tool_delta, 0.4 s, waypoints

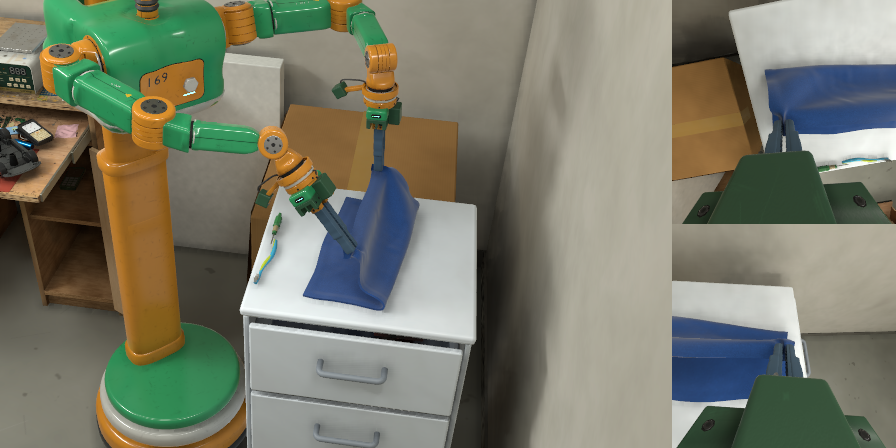R 67 963 1166, 61 75 -26, -29 -10 -95, 4. L 131 960 1425, 6 100 -5, -22 -4 -98, 4. Camera 1085, 3 62 79, 100 -5 0

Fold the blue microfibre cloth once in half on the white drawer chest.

R423496520503482504502 L453496563504492504501
